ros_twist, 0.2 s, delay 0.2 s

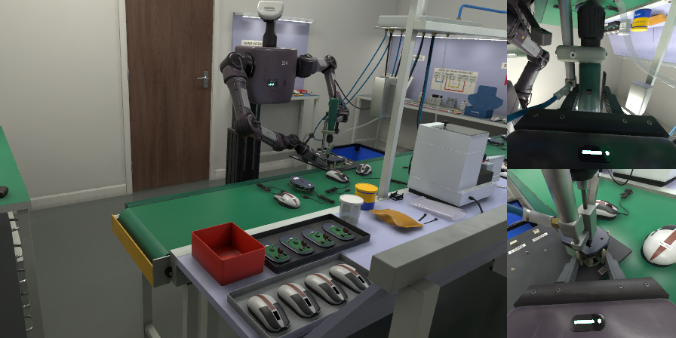R 308 218 28, 54 68 -50, 79 -62 1, 49. L 323 224 261, 48 -88 0, 88 48 6, 44. Base. Camera 1664 -1310 642, -75 58 -32, 60 80 6

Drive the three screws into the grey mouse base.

right_twist: {linear: {x: 0.000, y: 0.000, z: 0.000}, angular: {x: 0.00, y: 0.00, z: 0.00}}
right_gripper: {position: 0.040}
left_twist: {linear: {x: 0.012, y: -0.002, z: 0.031}, angular: {x: 0.00, y: 0.00, z: 0.00}}
left_gripper: {position: 0.042}
cmd_vel: {linear: {x: 0.000, y: 0.000}, angular: {z: 0.00}}
